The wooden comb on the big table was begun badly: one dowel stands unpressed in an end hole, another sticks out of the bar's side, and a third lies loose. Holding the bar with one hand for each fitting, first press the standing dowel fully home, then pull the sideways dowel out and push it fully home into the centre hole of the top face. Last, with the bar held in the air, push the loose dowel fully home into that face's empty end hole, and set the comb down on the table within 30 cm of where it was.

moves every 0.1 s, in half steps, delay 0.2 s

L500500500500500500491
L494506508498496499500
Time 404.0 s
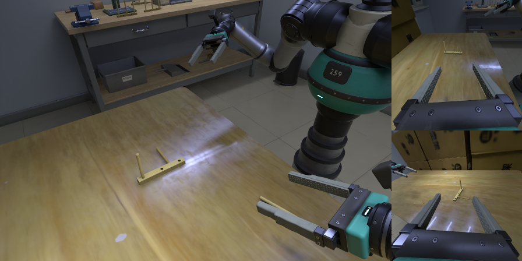C538 R502578443458530415418527550080e583599494 L534585318440540570575496567080e623586308

L485512522497488498475
L472526541496474495500
L458538561493462493482
L448546576491454492500e521536529
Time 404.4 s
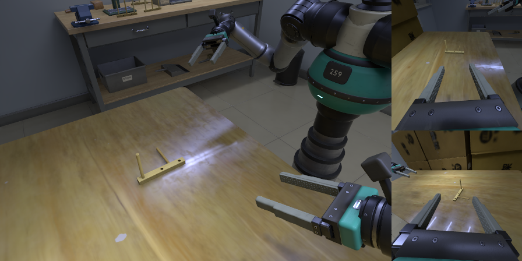C538 R502578443458530415418527550080e583599494 L532587321436542565570496571058e624588309

L445548584492452490500e500540536
L445546584492452490500e474546542
L445546581495452489500e449554557
L443546580495452489500e429560580
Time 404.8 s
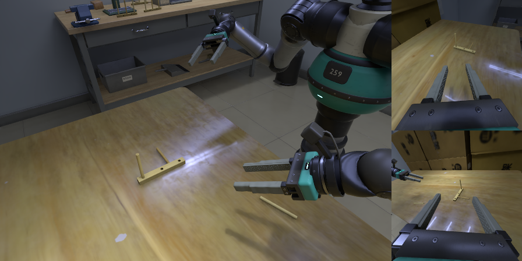C538 R502578443458530415418527550080e583599494 L521597337423551538543497590044e628595315

L444546578496450488500
L454536568498456489500e424532576
L471522543497472493500e448488506
L480510530498486496500e452438431
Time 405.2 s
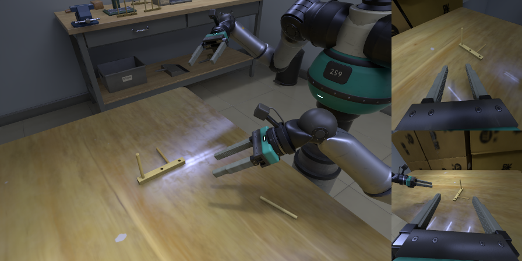C538 R502578443458530415418527550080e583599494 L509607355419558509509497600044e614607331

L485512522501490496500e447398396
L489516517501488496500e437378404
L490518510501486496500e437390440
L490516510502486494500e442418475
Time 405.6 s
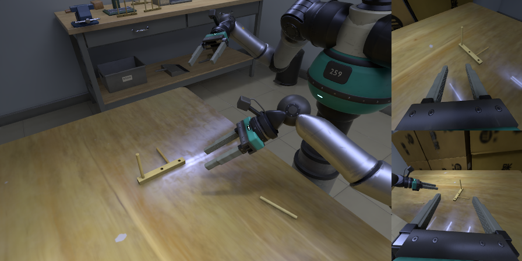C538 R502578443458530415418527550080e583599494 L504610362420560498497499600044e602596323

L489514517502488494500e448450501
L483518525502484494500e442470526
L466532550501470491500e413490571
L451544573502458487500e391492614
